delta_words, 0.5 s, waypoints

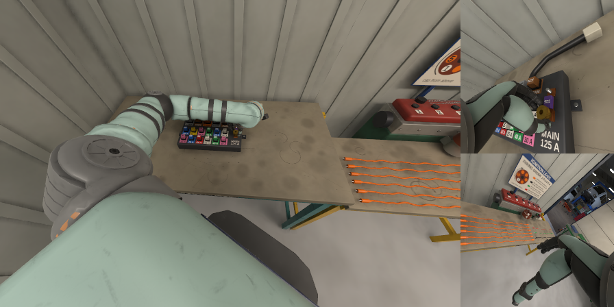R 587 201 -57, 0 100 0, 87 0 50, 81, tips 13 -10 103, 18 89 104, 3 90 105. L 16 524 477, 1 100 0, 57 -1 -82, 30, tips 13 -18 104, 18 -60 105, 4 -61 105. Base. Camera 599, -1 83 56, 100 2 0

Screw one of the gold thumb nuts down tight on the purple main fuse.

R left 1 L left 1 down 1 tipaway 0 close 8t500495500i500504500m500504500 B500500500
